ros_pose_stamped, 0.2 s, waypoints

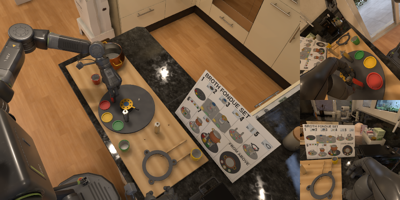R 366 -311 229, 22 48 -85, 91 -42 0, 35, tips 15 21 124, 24 71 125, 6 72 125, -10 40 66, -22 39 60. L 451 219 105, -2 -2 -100, -3 100 -2, 17, tips 15 -32 124, 23 -64 125, 6 -65 125, -10 -43 56, -22 -42 51. Base. Camera 244 -437 1074, 30 45 -84, 84 -55 0
right_pose: {position: {x: 0.3659, y: -0.3109, z: 0.2294}, orientation: {x: -0.811, y: -0.515, z: -0.232, w: 0.149}}
right_gripper: {position: 0.0352}
right_thumb: {thumb_x: 0.0149, thumb_y: 0.0213, thumb_z: 0.1244}
right_index: {index_x: 0.0241, index_y: 0.0715, index_z: 0.1251}
right_middle: {middle_x: 0.0062, middle_y: 0.0715, middle_z: 0.1250}
right_ring: {ring_x: -0.0099, ring_y: 0.0400, ring_z: 0.0661}
right_little: {little_x: -0.0215, little_y: 0.0393, little_z: 0.0597}
left_pose: {position: {x: 0.4512, y: 0.2193, z: 0.1050}, orientation: {x: 0.017, y: -1.000, z: 0.010, w: 0.011}}
left_gripper: {position: 0.0169}
left_thumb: {thumb_x: 0.0146, thumb_y: -0.0323, thumb_z: 0.1240}
left_index: {index_x: 0.0231, index_y: -0.0635, index_z: 0.1247}
left_middle: {middle_x: 0.0057, middle_y: -0.0648, middle_z: 0.1255}
left_ring: {ring_x: -0.0098, ring_y: -0.0431, ring_z: 0.0555}
left_little: {little_x: -0.0218, little_y: -0.0416, little_z: 0.0506}
base: {forward: 0.0000, left: 0.0000, turn_left: 0.000}

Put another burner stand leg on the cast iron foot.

right_pose: {position: {x: 0.3660, y: -0.3106, z: 0.2293}, orientation: {x: -0.811, y: -0.515, z: -0.232, w: 0.149}}
right_gripper: {position: 0.0351}
right_thumb: {thumb_x: 0.0150, thumb_y: 0.0213, thumb_z: 0.1244}
right_middle: {middle_x: 0.0062, middle_y: 0.0708, middle_z: 0.1249}
right_ring: {ring_x: -0.0099, ring_y: 0.0400, ring_z: 0.0659}
right_little: {little_x: -0.0213, little_y: 0.0393, little_z: 0.0597}
left_pose: {position: {x: 0.4524, y: 0.2202, z: 0.1044}, orientation: {x: -0.215, y: -0.976, z: 0.007, w: 0.013}}
left_gripper: {position: 0.0017}
left_thumb: {thumb_x: 0.0133, thumb_y: -0.0436, thumb_z: 0.1205}
left_index: {index_x: 0.0222, index_y: -0.0578, index_z: 0.1231}
left_middle: {middle_x: 0.0057, middle_y: -0.0566, middle_z: 0.1224}
left_ring: {ring_x: -0.0100, ring_y: -0.0430, ring_z: 0.0557}
left_little: {little_x: -0.0213, little_y: -0.0412, little_z: 0.0509}
base: {forward: 0.0000, left: -0.0001, turn_left: 0.000}
